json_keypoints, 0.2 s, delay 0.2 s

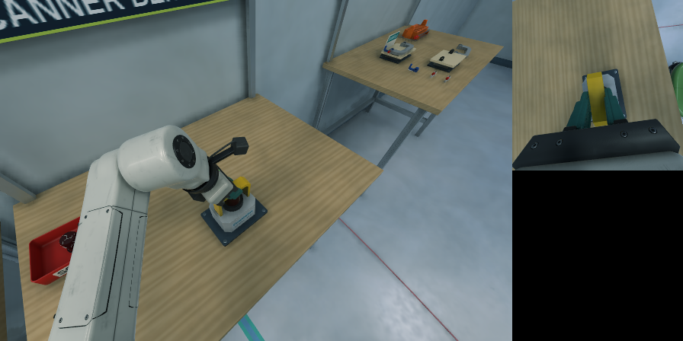R 777 95 999, 21 -43 -88, -96 -25 -11, 27. Base. Head -26 51. Camera 511 161 1393, 57 -28 -78, -45 -90 0
{"arm": {"points": [751.4, 147.3, 1103.7, 799.2, 101.1, 1001.1, 753.9, 89.3, 996.0]}, "base": [0.0, 0.0, 0.000], "head": [-0.462, 0.887]}

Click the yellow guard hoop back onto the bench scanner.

{"arm": {"points": [769.2, 151.8, 1097.6, 794.0, 99.8, 991.8, 774.5, 94.7, 991.7]}, "head": [-0.463, 0.886]}
